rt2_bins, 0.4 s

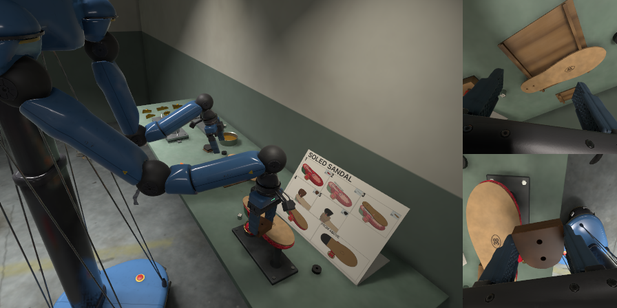R 644 -203 1039, -4 -4 -100, -72 -69 6, 59. L 491 342 1008, 28 9 -95, 17 97 14, 94. Base. Camera 539 -822 1641, 1 86 -51, 100 1 4

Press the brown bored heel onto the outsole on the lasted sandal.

0 127 135 128 128 128 126 121 128 128 128 128 128 128 0 128 128 128
